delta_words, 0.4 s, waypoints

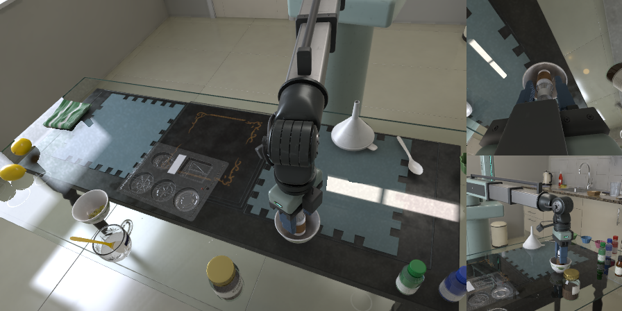R 27 569 325, 0 100 0, -70 0 -71, 44. Camera 628, -14 74 66, 98 18 0

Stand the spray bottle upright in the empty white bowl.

R up 48 tipaway 0
